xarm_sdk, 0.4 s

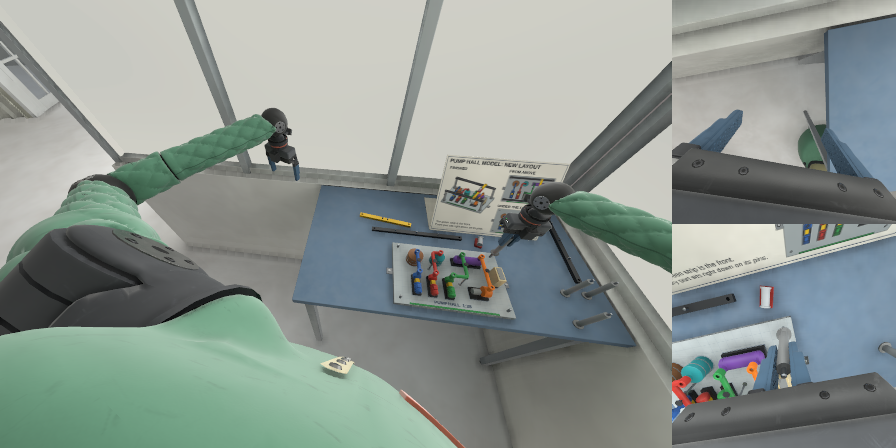R 785 -243 118, 0 0 -100, 39 -92 0, 15. L 658 590 169, 0 0 -100, 0 -100 0, 110. Base. Camera 129 42 753, 54 31 -78, 50 -86 0
right.set_servo_cartesian([785.1, -243.0, 118.5, 179.8, 0.1, 22.8])
right.set_gripper_position(115)
left.set_servo_cartesian([658.2, 589.8, 169.1, 179.9, 0.2, -0.1])
left.set_gripper_position(850)
base.move(0.0, 0.0, 0.0)

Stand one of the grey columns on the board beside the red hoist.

right.set_servo_cartesian([784.5, -242.9, 108.7, 179.9, 0.0, 22.8])
right.set_gripper_position(57)
left.set_servo_cartesian([658.2, 589.0, 169.7, 179.8, 0.2, -0.1])
